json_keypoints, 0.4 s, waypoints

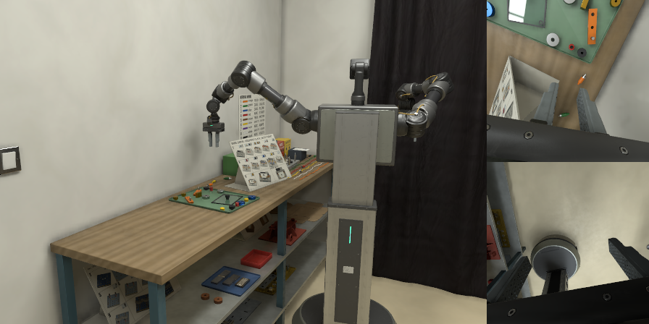R 569 -274 256, 0 0 -100, 0 -100 0, 110. L 78 739 258, 0 0 -100, 13 99 0, 28. Base. Camera -1952 -3 612, 94 27 -20, 27 -96 0
{"right": {"points": [569.3, -274.1, 376.1, 569.1, -209.0, 256.2, 569.1, -339.0, 256.1]}, "left": {"points": [78.5, 739.7, 377.9, 81.5, 763.1, 257.9, 75.1, 715.8, 258.0]}, "base": [0.0, 0.0, 0.000]}

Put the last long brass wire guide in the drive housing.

{"right": {"points": [568.6, -273.5, 376.6, 568.5, -208.5, 256.6, 568.5, -338.5, 256.6]}, "left": {"points": [-21.2, 759.5, 249.3, -16.2, 783.1, 129.3, -26.5, 736.5, 129.2]}}
